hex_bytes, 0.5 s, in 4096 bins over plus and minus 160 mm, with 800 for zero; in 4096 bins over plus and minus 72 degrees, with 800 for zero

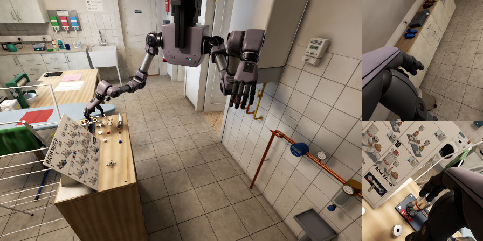R -574 666 994, -2 100 4, -82 1 -57, 69, tips 15 4 125, 24 88 125, 5 89 125, -11 40 66, -27 37 59. L 224 301 606, 0 100 0, 35 0 94, 96, tips 15 12 123, 26 -105 124, 5 -106 125, -16 -106 122, -40 -102 103. Base. Camera 831, 1 57 82, 100 -3 0

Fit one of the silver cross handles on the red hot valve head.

CD172AA277E780E43F47C800800800800800800800800800800800800800800800800800800800800800000800800800800800800800800800800800800800800800800800800
